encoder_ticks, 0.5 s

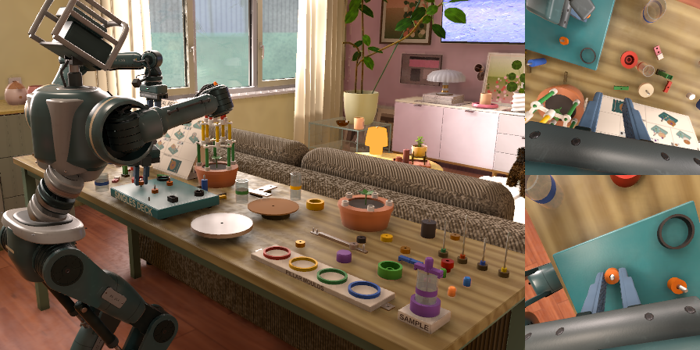R joints 101 3 -106 117 -96 59 36, 275 97 62, 4 25 -97, 99 -17 0, 21. L joints 129 48 -110 107 -63 92 -122, 411 209 251, 0 1 -100, -4 100 1, 32. Torso joints 290. Base. Camera -631 -1468 562, 66 70 -26, 73 -69 0
3195,2081,842,3383,953,2723,2456,21,3516,2589,794,3268,1333,3099,658,32,290,0,0,2048

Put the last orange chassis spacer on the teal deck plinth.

3183,2077,830,3379,939,2716,2459,11,3516,2589,794,3268,1332,3099,658,32,290,0,0,2048
